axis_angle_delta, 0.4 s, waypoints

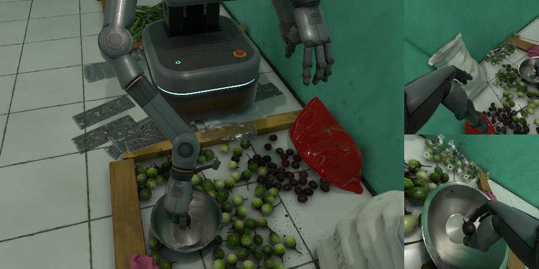R 648 -229 48, -1 0 -100, 86 -51 -1, 13, tips 17 26 123, 25 67 124, 6 45 64, -13 42 57. L 548 103 449, 0 0 -100, -100 0 0, 96, tips 17 13 122, 29 -106 123, 6 -107 125, -18 -107 121. Camera 1137 -322 883, -68 21 -70, 28 96 1

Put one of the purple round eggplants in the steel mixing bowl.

right position: 0.0 0.0 -1.7; rotation: -0.26 -0.93 -0.25 0.2; gripper: 0.0; thumb: 0.2 0.5 -0.1; index: 0.0 -0.5 -0.1; middle: 0.0 0.0 0.0; ring: 0.0 0.1 0.0
left position: 0.0 0.0 0.0
